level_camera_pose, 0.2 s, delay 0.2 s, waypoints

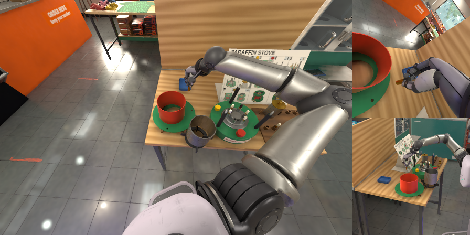R 64 376 459, -1 100 4, -49 -4 87, 4, tips 12 30 105, 20 46 105, 5 47 105, -8 36 47. Base. Head -22 55. Camera 561, 0 82 57, 100 0 0
R516594365499600504451496587004t500500500i500500500m500500500r500500500 B500500500 E500500

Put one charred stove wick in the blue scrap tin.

R517606393497598518474482595000t500513495i499495498m500493497r500499501 E505499
